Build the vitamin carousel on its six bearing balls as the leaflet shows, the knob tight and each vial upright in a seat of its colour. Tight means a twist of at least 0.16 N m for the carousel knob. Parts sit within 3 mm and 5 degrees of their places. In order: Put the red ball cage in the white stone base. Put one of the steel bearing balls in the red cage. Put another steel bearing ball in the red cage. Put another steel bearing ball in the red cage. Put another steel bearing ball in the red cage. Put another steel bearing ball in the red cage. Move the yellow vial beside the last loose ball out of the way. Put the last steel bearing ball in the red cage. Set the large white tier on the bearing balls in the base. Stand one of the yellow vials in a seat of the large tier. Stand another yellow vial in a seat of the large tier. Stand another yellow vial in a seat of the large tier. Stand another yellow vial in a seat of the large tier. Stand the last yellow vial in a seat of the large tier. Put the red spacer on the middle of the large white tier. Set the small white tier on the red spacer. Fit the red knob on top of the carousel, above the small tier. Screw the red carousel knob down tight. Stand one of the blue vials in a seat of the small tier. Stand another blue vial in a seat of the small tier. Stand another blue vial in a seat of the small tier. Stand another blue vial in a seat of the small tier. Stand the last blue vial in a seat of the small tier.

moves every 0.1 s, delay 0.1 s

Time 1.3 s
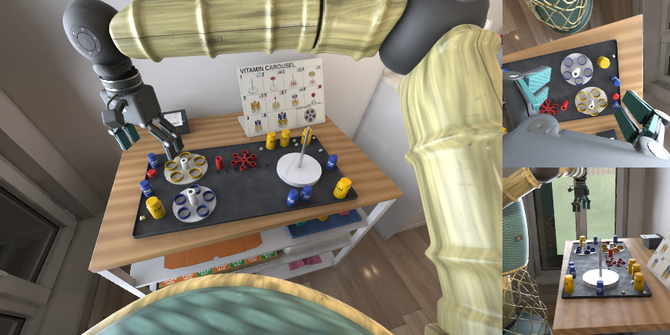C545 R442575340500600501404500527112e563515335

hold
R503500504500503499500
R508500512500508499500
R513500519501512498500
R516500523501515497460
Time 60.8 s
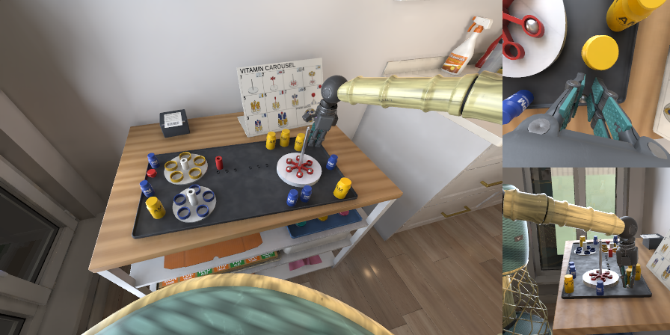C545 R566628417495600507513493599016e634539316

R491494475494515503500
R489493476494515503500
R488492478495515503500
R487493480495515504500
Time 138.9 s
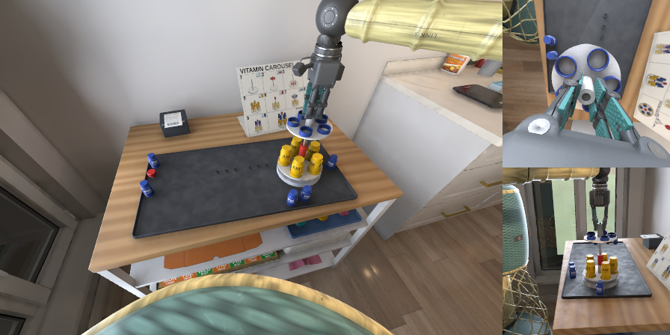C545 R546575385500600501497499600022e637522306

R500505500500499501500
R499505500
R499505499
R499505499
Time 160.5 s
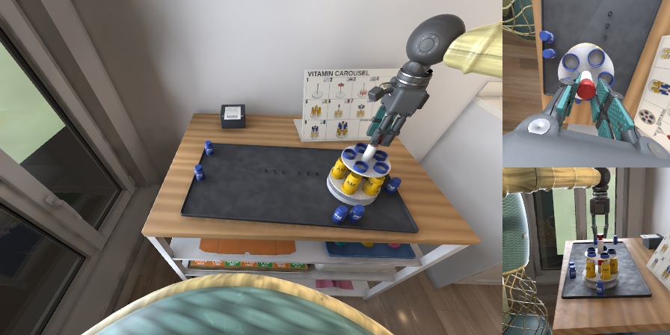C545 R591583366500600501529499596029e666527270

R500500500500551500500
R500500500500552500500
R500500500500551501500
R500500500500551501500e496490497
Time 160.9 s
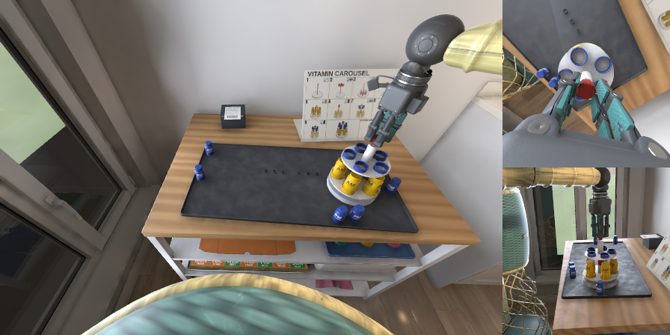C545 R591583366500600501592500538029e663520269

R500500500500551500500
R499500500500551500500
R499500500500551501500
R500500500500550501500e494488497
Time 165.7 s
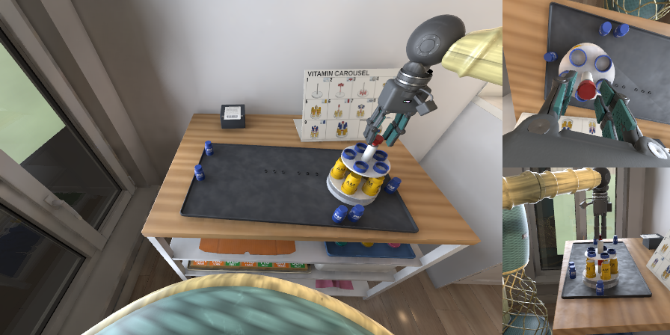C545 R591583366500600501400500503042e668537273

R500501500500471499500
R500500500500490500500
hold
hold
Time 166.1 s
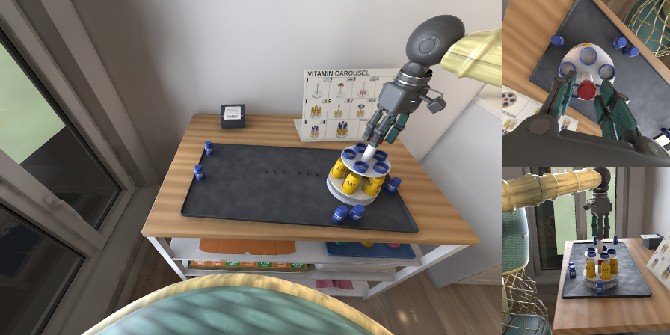C545 R591583366500600501405500468042e669540274

hold
R499500500500500500495
R498500500500500500483
hold
hold
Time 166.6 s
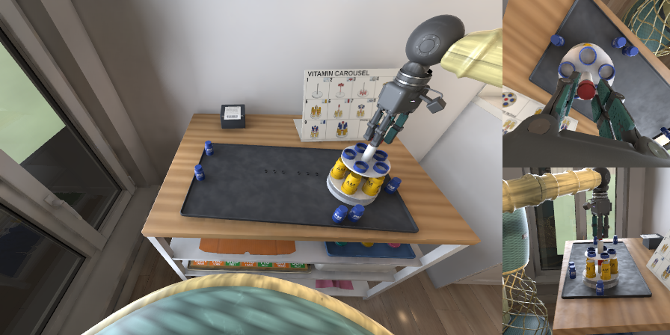C545 R591583366500600501405500468030e669540274

hold
R499500500500504500495
R499500500500522500500
R499500500500541500500
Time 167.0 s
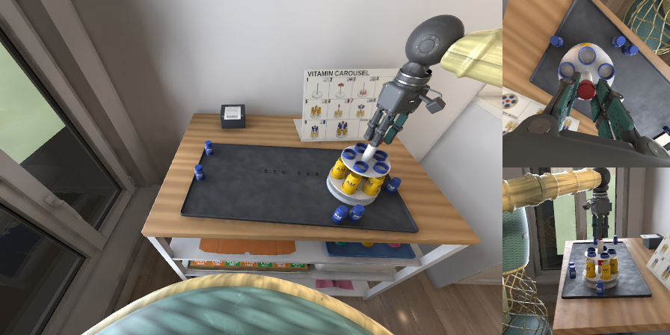C545 R591583366500600501403500475029e668539274

R499500500500549500500
R499500500500550500500e498493499
R499500500500551500500
R499500500500552501500
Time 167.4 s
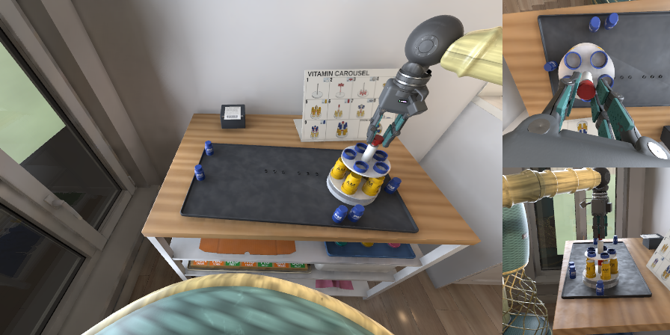C545 R591583366500600501412500547029e668536273

R499500500500551501500
R499500500500550500500
R499500500500551500500e498492498
R499500500500551501500
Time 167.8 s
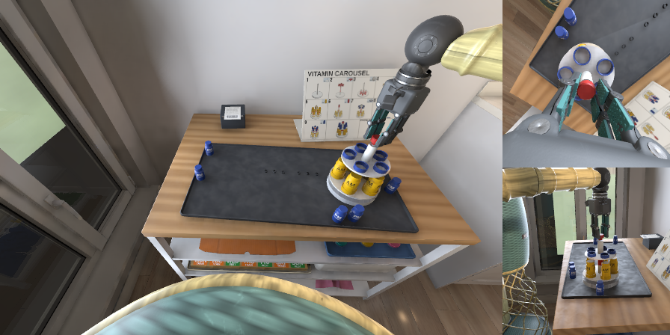C545 R591583366500600501481499598029e666530271

R499500500500551501500
R499500500500551500500
R499500500500551500500
R499500500500551500500e497491497
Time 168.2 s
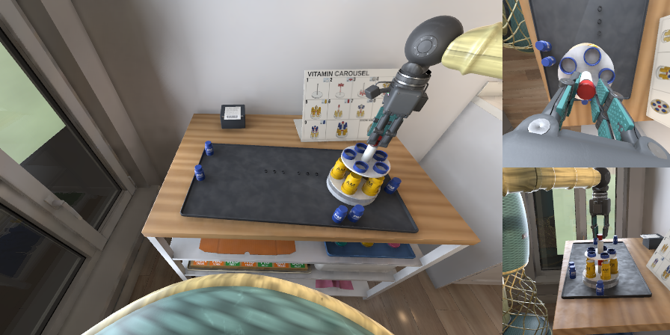C545 R591583366500600501547499588029e665526270

R499500500500551500500
R499500500500551501500
R499500500500551500500
R499500500500551500500
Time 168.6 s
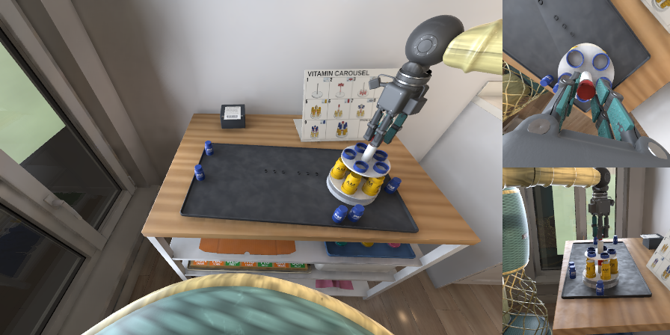C545 R591583366500600501596500529029e663521269

R499500500500551501500e495489497
R499500500500551501500
R499500500500551500500
R499500500500551500500
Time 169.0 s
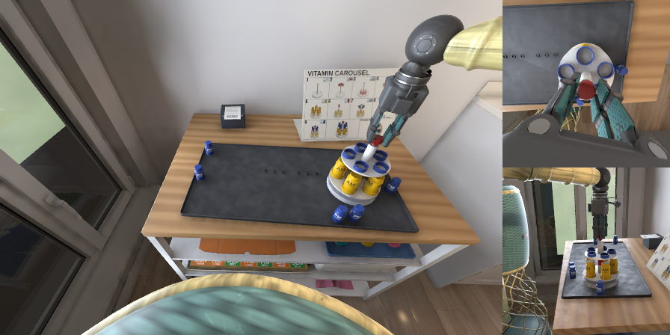C545 R591583366500600501588500453029e660515268

R499500500500551501500e493486497
R499500500500551501500
R499500500500550500500
R499500500500551500500e490484497
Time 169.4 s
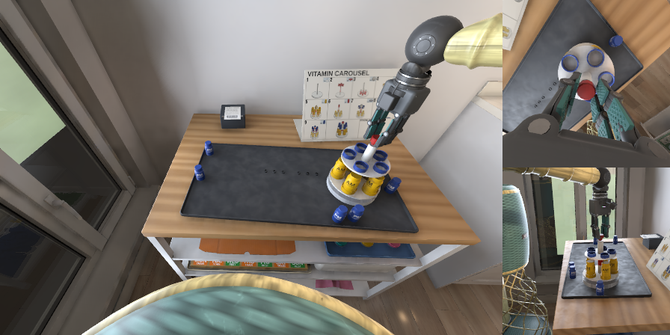C545 R591583366500600501529501404029e657508266

R499500500500551500500
R499500500500547500500
R499500500500530500500
hold
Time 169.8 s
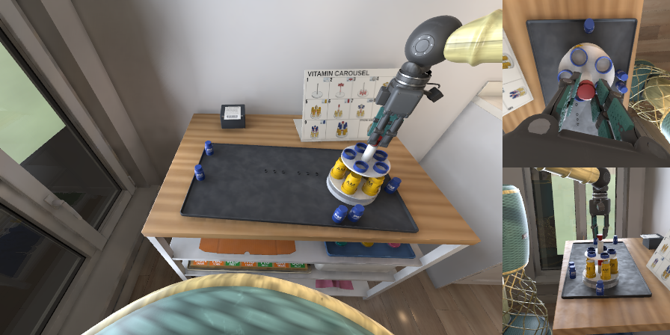C545 R591583366500600501459501409029e652500265

hold
hold
R499500500500500500513
hold
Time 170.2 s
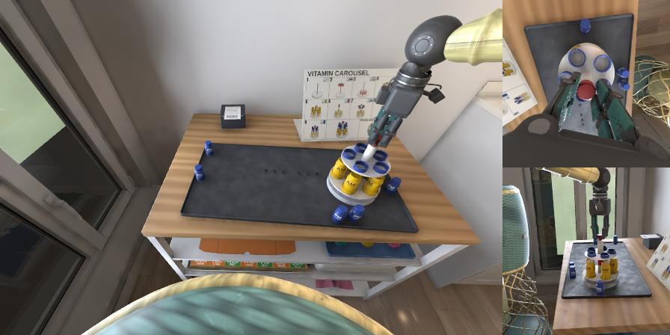C545 R591583366500600501455501411031e651498264

hold
hold
R500499500500488500500
R500499500500467500500
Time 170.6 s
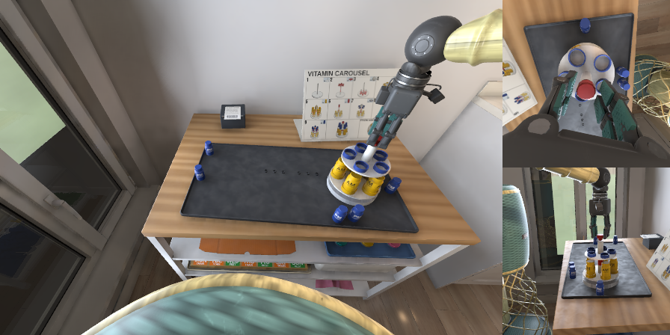C545 R591583366500600501458501409042e651499264

R500500500500454500500e514521504
R500501500500450500500
R499501500500449500500
R499500500500449500500
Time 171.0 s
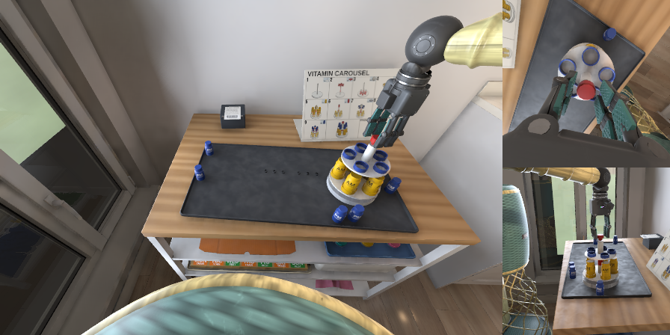C545 R590583365500600501535501406042e657508266

R499499500500449500500
R499500500500449500500
R500500500500449500500e509518504
R500500500500449500500
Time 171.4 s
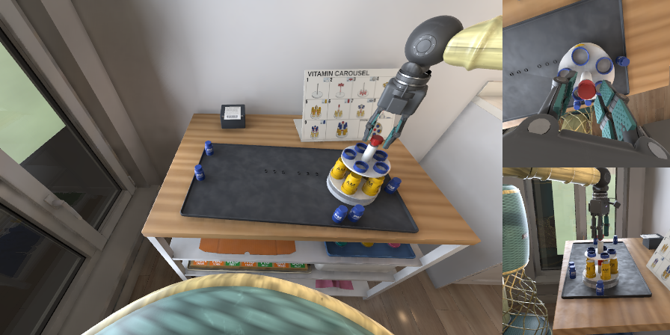C545 R591583366500600501587500450042e659513267

R499501500500450500500
R499500500501449500500
R499500500500449500500
R500500500500449500500e505515504
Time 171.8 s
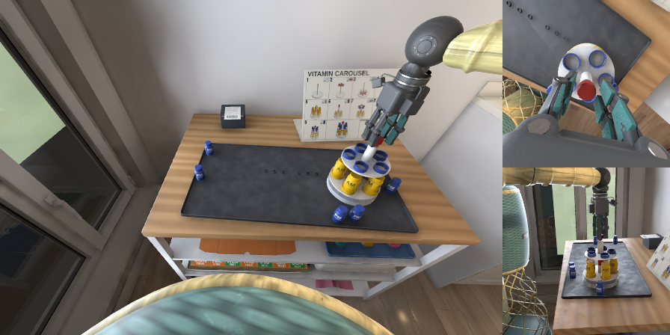C545 R591583366500600501597500526042e663519269

R499500501500449500500
R500500500500449500500
R499500499500449500500
R499500499500449500500
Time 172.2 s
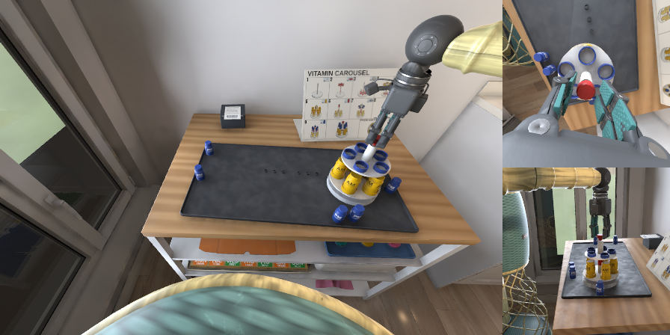C545 R591583366500600501550499587042e665525270

R500500500500449500500e504513504
R500500501500449500500
R499500500500449500500
R499500500500449500500
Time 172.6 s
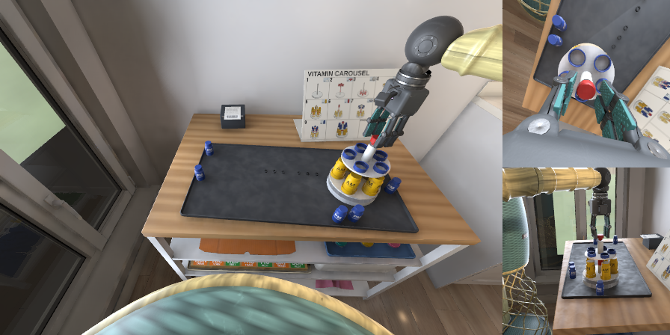C545 R591583366500600501474499597042e666530271

R499500500501449500500e503512503
R499500500501450500500
R500500500500449499500
R499500500500449499500
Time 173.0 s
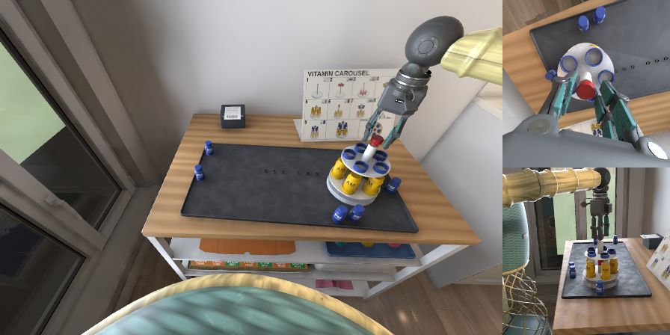C545 R591583366500600501409499541042e668536273

R499500500500449500500e502511503
R500500500500449500500
R500500500500461500500
R499499500500482500500
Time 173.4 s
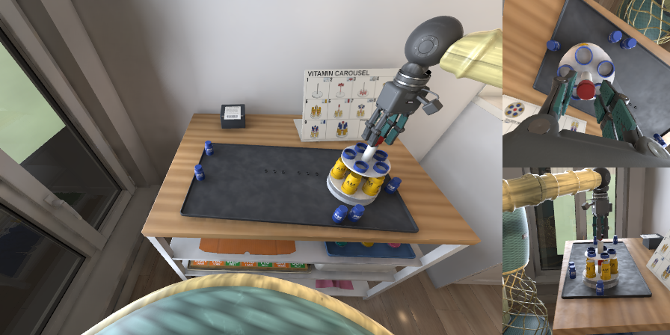C545 R591583366500600501403500476042e668539274

hold
hold
hold
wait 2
R500500500500500500495
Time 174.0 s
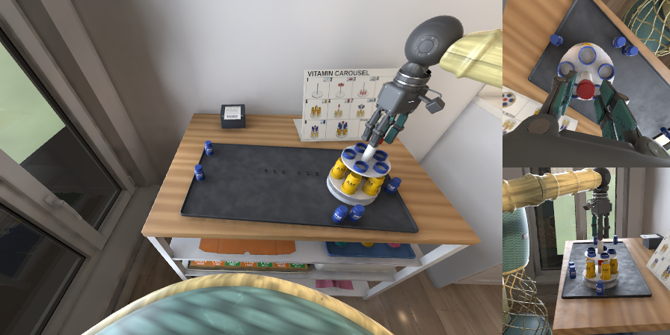C545 R591583366500600501405500468042e668539274

R501500500500500500480
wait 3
R500500500500500500492
hold
hold
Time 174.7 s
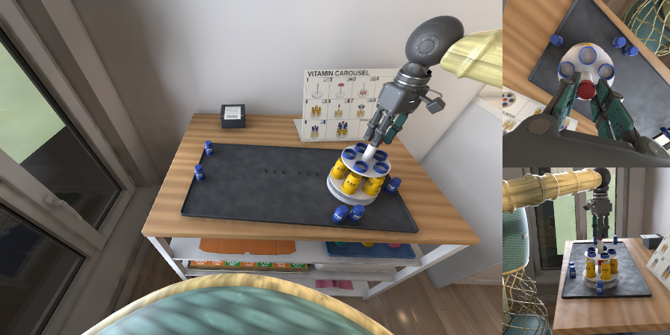C545 R591583366500600501405500468029e669540274

R500500499500522500500
R500500499500544500500e499494498
R500500500500550500500
R500500500500551500500
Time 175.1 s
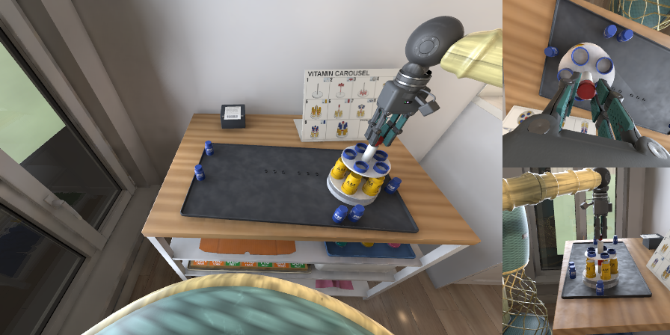C545 R591583366500600501400500509029e668538273

R500500500500552500500
R500500500500552500500e498492498
R500500500500551500500
R500500500500550500500
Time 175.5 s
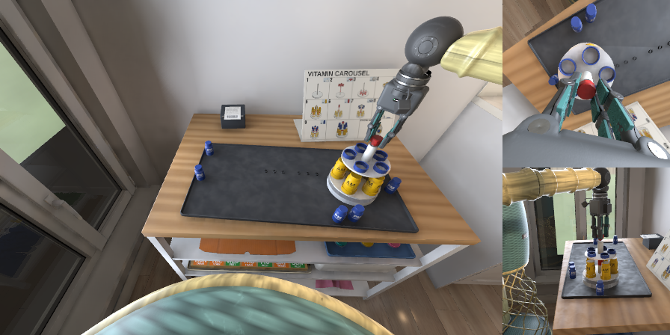C545 R591583366500600501437499578029e667534272

R499500500500551500500
R499500500500551500500e498491497
R499500500500551500500
R500500500500551501500
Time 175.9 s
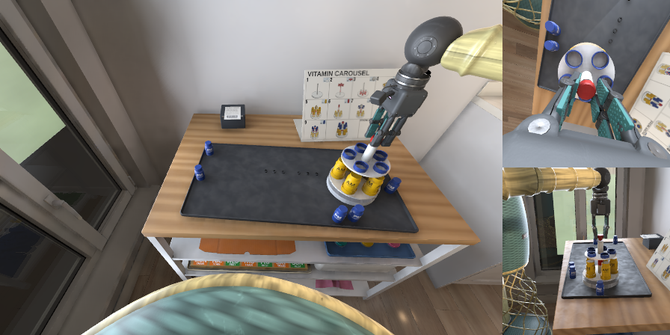C545 R591583366500600501510499600029e666529271

R500500500500551501500
R499500500500551500500e497490497
R499500500500551500500
R499500500500548500500
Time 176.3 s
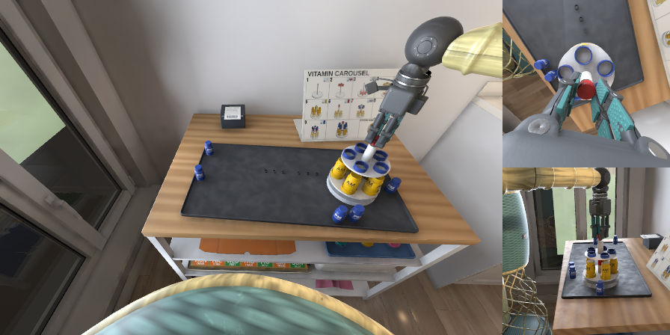C545 R591583366500600501577499563029e665524270

R500500500500537500500
R500500500500524500500
R500500500500518500500
R500500500500517500500
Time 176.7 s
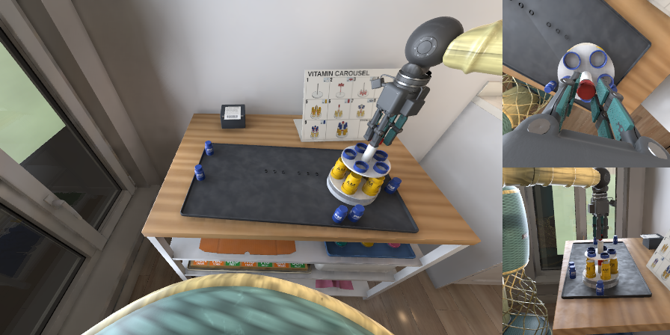C545 R591583365500600501599500515029e663519269

R500500500500517500500e499499500
R500500500500519500500
R500500500500531500500
R500500500500544500500
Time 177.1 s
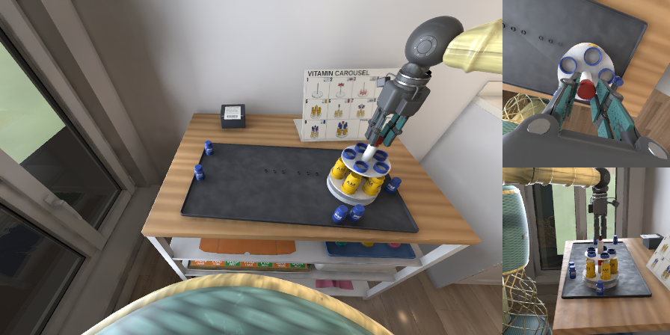C545 R591583365500600501599500488029e662518268

R500500500500550501500
R500500500500551501500e494487497
R500500500500551500500
R500500500500551500500
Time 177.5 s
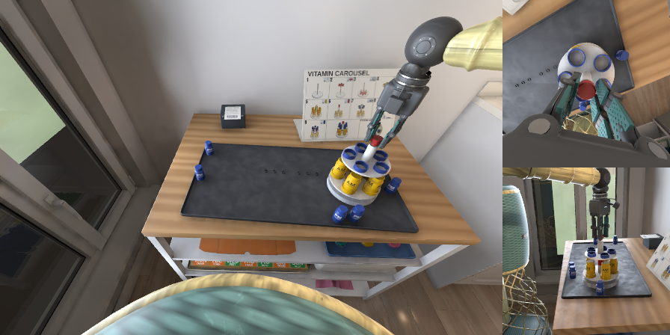C545 R591584366500600501563501423029e659512267

R500499500500551500500
R500499500500551500500e491485497
R500499500500551500500
R500500500500491500500
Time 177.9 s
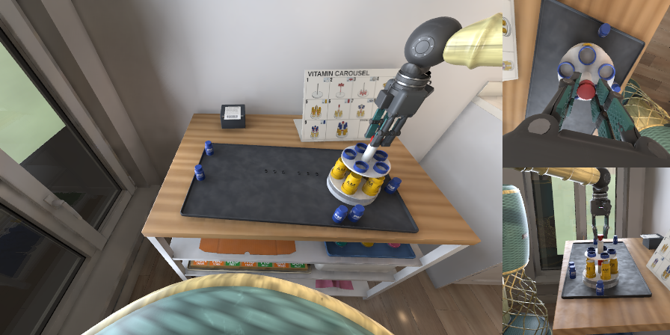C545 R591584366500600501491501400029e655505266

hold
hold
hold
hold
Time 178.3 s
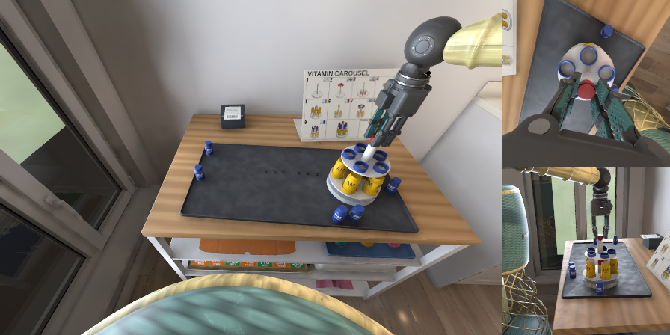C545 R591584366500600501507501400029e655506266

R500500500500505500500
R500500500500511500500
R500500500500514500500
R500500500500513500500
